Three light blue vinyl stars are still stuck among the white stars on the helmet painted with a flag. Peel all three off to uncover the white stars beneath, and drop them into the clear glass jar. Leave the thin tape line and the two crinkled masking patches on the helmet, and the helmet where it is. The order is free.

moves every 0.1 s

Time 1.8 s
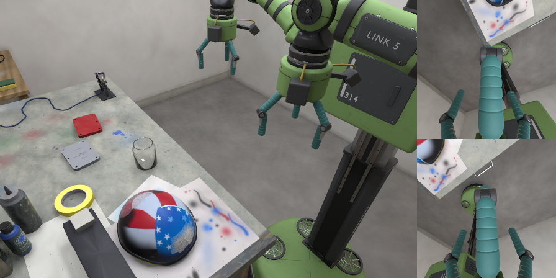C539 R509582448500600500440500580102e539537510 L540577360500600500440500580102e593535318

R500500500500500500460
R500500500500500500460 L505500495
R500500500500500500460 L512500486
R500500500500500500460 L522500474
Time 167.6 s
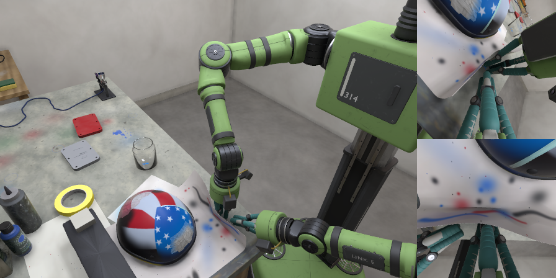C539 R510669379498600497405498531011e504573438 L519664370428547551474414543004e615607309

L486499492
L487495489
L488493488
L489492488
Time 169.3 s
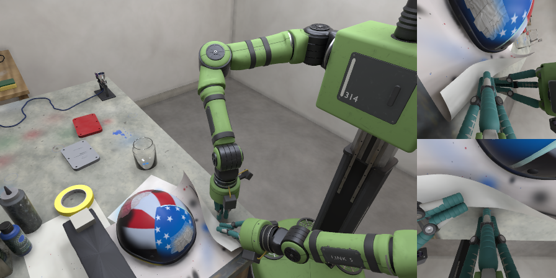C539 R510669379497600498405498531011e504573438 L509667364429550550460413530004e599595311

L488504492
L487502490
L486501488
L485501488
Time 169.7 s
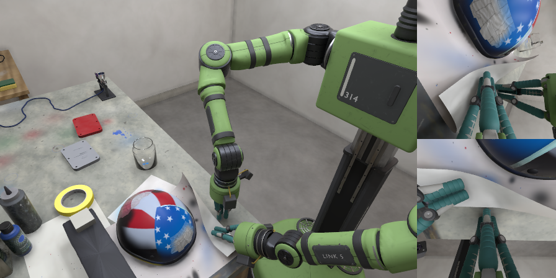C539 R510669379497600498405498531011e504573438 L506668362429550550460413530004e593591314

L485500488
L489500492
L493499495
hold
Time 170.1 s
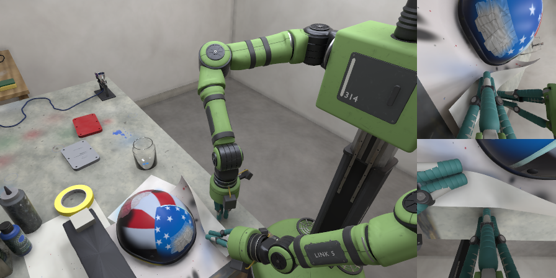C539 R510669379498600497405498531011e504573438 L502668359429550550460413530004e589589317

hold
hold
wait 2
R500500501500508500507
R499500501500516500500
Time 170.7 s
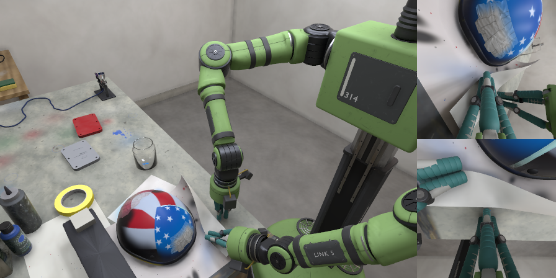C539 R510669379497600498405498532012e504573438 L501667359429550550460414530004e589589317

R499499501500522499500
R499499500500525499500
R499499500500526499500 L501500502502502500500
R500499500500527499500e500499499 L502500505503504499500
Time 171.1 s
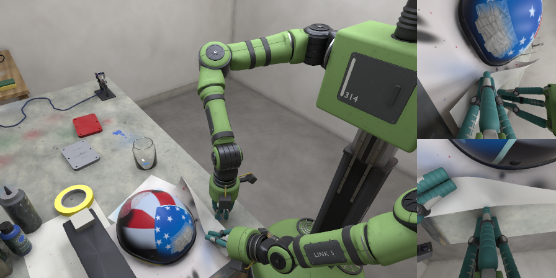C539 R510669379498600498416499554018e504574438 L502668359429550550460413529004e589589317

R500499501500527499500 L502500508504506498500
R499499501500527499500 L502499510505507498500e490497510
R499499501500526499500 L502499511505508497500e491499510
R499499501500526500500 L503500512505508497500
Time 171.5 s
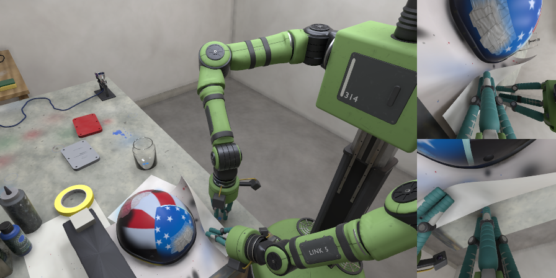C539 R510669380498600499434500575018e504574438 L502667361434549557460413528004e586587320

R499500501500526500500 L503501513505508497500
R500500500500527499500 L503500513504508497500
R499500500500527499500 L502500511504506498500e494505509
R499499500500527499500 L501501509503505499500e498507506
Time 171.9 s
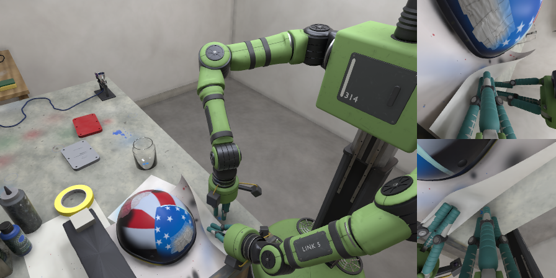C539 R510669380499600499458500591018e504574439 L503667365440548564460413527004e584588323

R499499500500526499500 L500502505502503499500e501509503
R499499500500526499500 L500503502
R499499501500526499500 L500503501
R499499501500525499500 L500504500
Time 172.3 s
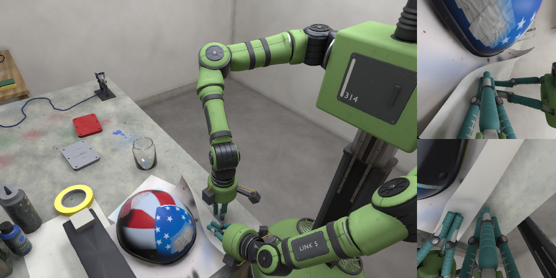C539 R509668380500600499481501598018e504575439 L503668366442547567460412527004e584590324

R500499501500519500500 L500503500
hold
hold
hold
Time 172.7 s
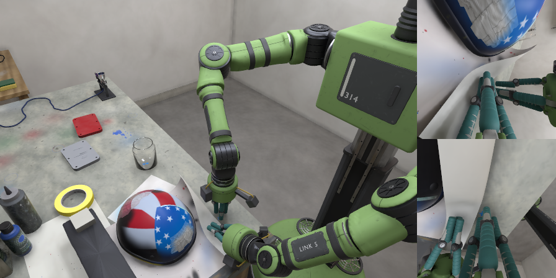C539 R509668380500600499500501600018e504575440 L503669366442547567460412527003e584591324

hold
hold
hold
hold
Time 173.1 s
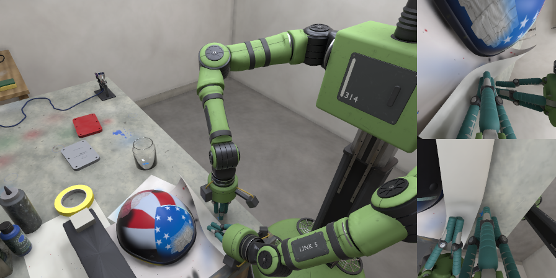C539 R509668380500600499501501600018e504575440 L503669366442547567460413527003e584591325

hold
Le503504498
L499501500
L498501499
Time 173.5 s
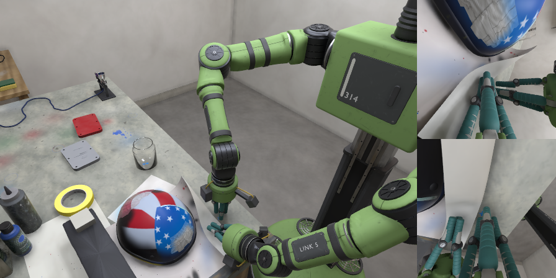C539 R509668380500600499500501600018e504575440 L503669366442547567460413527003e584591324

L497501498
L495501497e501506502
L494501496
L494501495
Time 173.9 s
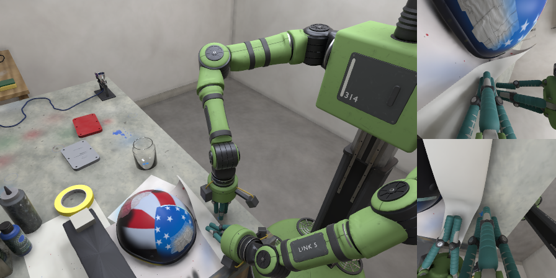C539 R509668380500600499500501600018e504575440 L502669366442547567460412527003e585593325

L494501494
L494501494
L494501495
hold
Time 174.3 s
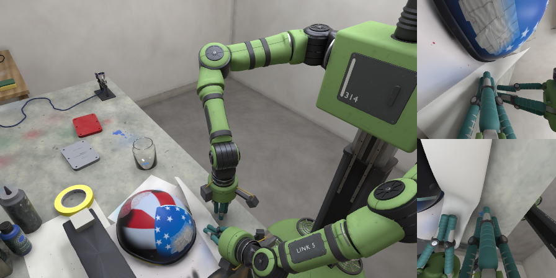C539 R509668380500600499500501600018e504575440 L500669364442547567460412527003e584594326

hold
hold
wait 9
R498502498
R496503496501500499500
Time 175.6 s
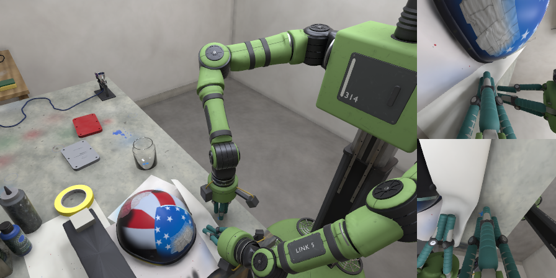C539 R509668380500600499500501600018e504575440 L500669364442547567460412527003e584594327

R495504494
R494504494
hold
hold
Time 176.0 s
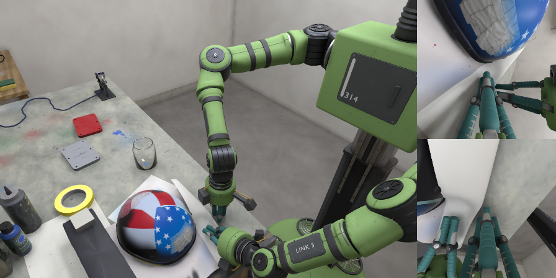C539 R508669378501600500500500600018e504576438 L500669364442547567460412527003e584594327

hold
R499501499
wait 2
R500502500
R500503500
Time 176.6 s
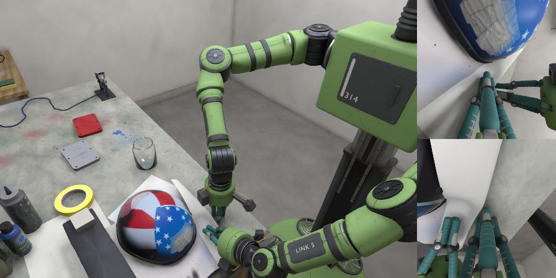C539 R508670378500600500500500600018e504577438 L500669364442547567460412527003e584594327

R500504500
R500504500
hold
R500503500
hold
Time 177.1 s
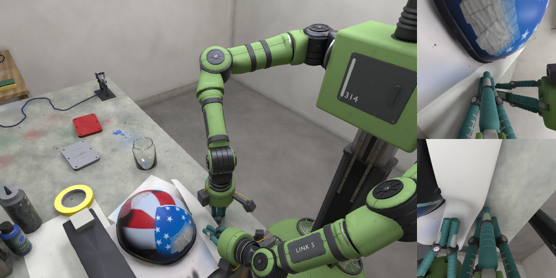C539 R508670378500600500501500600018e504577438 L500669364442547567460412527003e584594327

hold
R500502500
R500500500
hold
R500500501
R500501501
R500502501
R499503500
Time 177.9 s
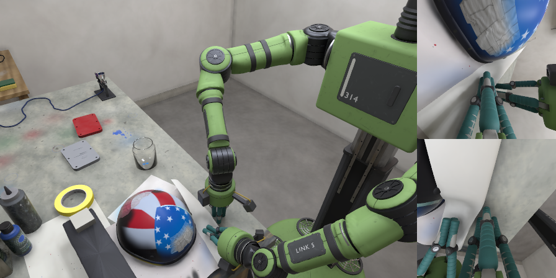C539 R508670378500600500500500600018e504577438 L500669364442547567460412527003e584594327

hold
hold
hold
R499504500500501500492
hold
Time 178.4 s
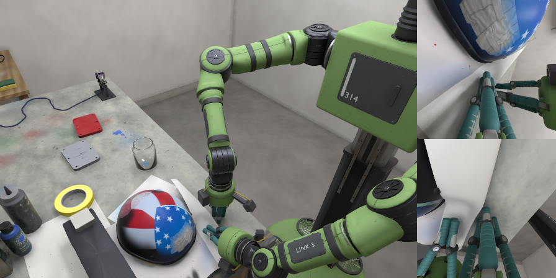C539 R508670378500600500501500600016e504577438 L500669364442547567460412527003e584594327

R500503500500500500496
R500503500
hold
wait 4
R500502501
